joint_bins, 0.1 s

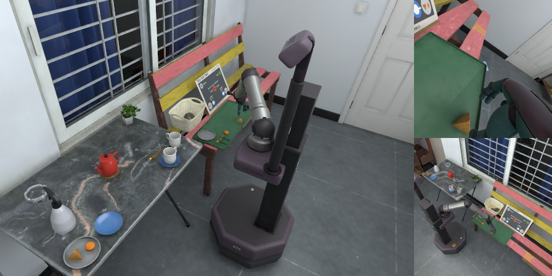R joints 52 67 -5 70 -55 28 95, 373 -578 589, 0 0 -100, -21 -98 0, 57, tips 15 11 124, 24 83 126, 6 83 126, -10 40 66, -22 39 60. Torso joints 500. Base. Camera -191 1217 1771, 33 -71 -62, -88 -47 7

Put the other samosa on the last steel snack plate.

125 133 124 128 126 124 133 151 128 128 128 128 128 128 128 128 128 128 128 128 128 128 128 128 128 128 128
